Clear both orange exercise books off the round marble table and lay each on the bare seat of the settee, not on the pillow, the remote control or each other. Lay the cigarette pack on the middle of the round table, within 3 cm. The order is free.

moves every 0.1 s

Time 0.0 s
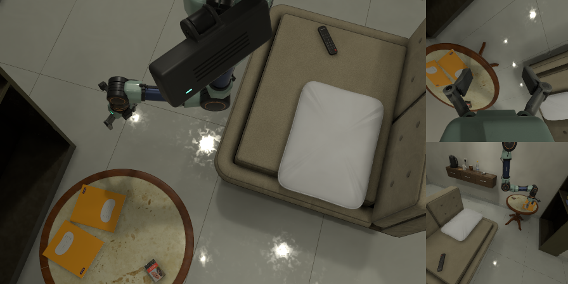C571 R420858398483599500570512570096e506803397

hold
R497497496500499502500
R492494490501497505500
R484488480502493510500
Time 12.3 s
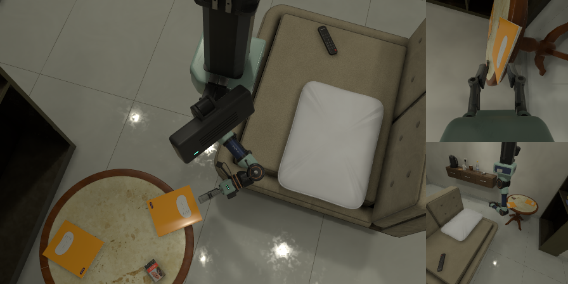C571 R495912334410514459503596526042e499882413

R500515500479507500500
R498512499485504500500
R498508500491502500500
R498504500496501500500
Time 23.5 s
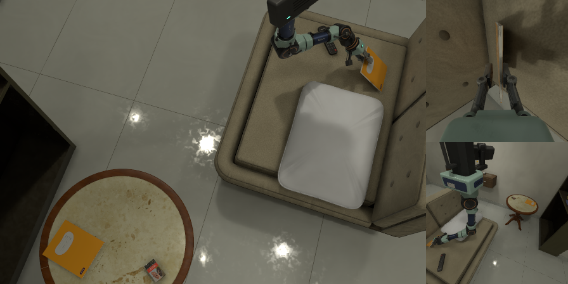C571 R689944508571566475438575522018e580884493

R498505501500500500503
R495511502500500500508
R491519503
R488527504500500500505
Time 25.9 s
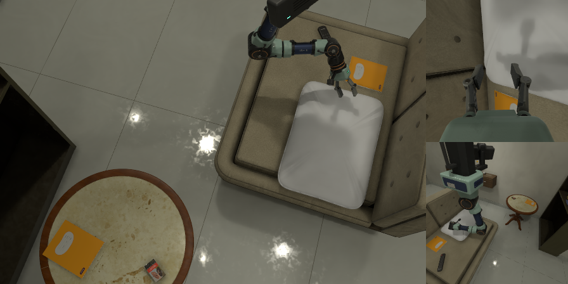C571 R654925453542568440428565524056e553883491

R474477446494510509500
R473478447495510510504
R471480447495510510500
R470481447496510510504
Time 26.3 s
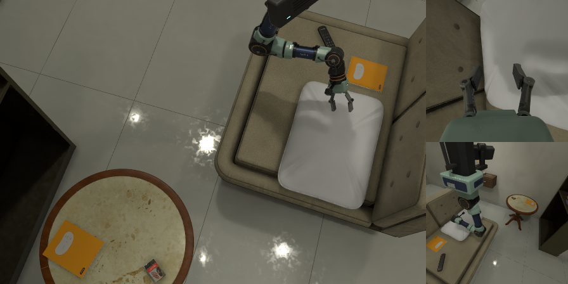C571 R643916431524569432423557530064e557883496

R468482447497510510500
R467484449498510511504
R465485449498510511500
R464486450498510510503
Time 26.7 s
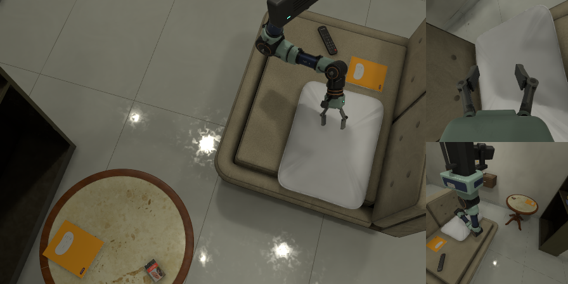C571 R629909409505569428421546539072e566884496

R462488451499509510500
R460490452500509510504
R459491453501509510500
R456492454502509509503
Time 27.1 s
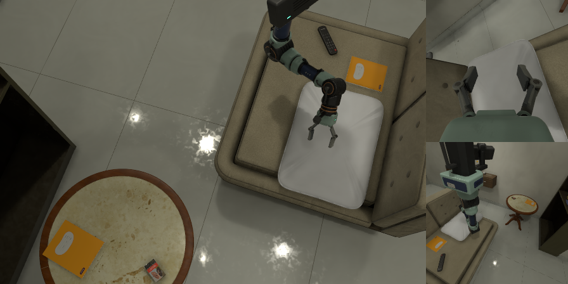C571 R612905389486569429421535550079e575885488

R455493457502508509500
R452494458502508509503
R451495460502507508500
R449495462503507507503
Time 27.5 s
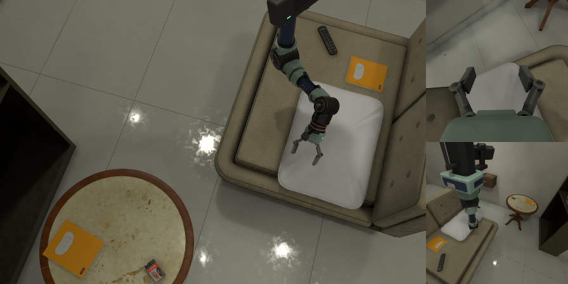C571 R593903371471569434423524559085e579884477

R447496464503507507500
R446496466503507507500
R445497470503507507500
R443497472504507506505
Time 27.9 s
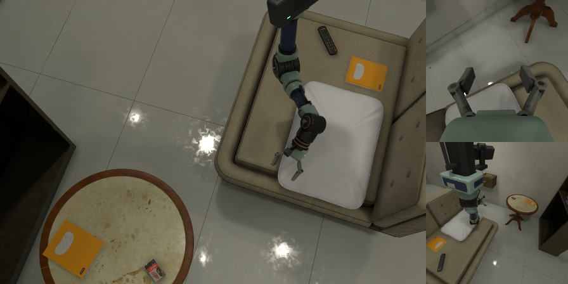C571 R571902358459569441427514567088e579881464

R441497474504506506500
R441497476504506506503
R445498480504505505500
R451498483503505504500
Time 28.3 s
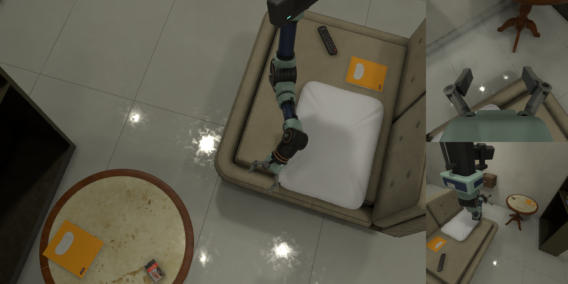C571 R547902348449570450433504574096e574876452

R465498488502504503500
R478498492
R490499496501501502500
hold
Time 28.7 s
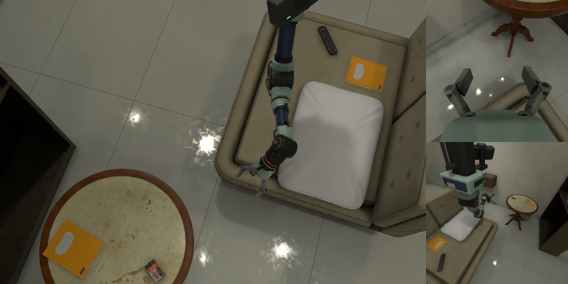C571 R537901344445569453435500576096e572873446

R499500500500500500500
hold
hold
B501500500
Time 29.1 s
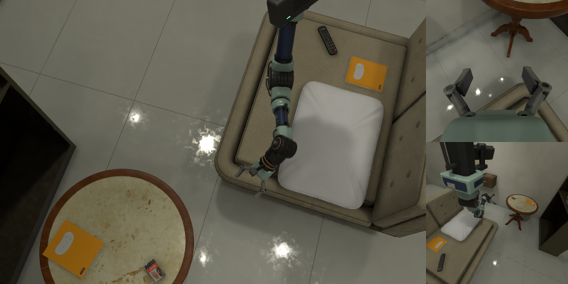C571 R537901344445569453435500576096e571873446

B504497500
B511493500
B519488500
B527484500
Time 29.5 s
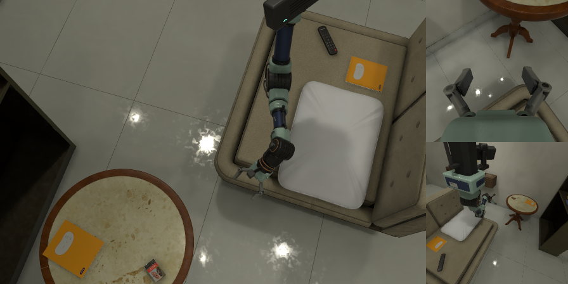C571 R534901342445569453435500576095e568873443

B534479501
R499499499 B541475501
B547471501
B552469501
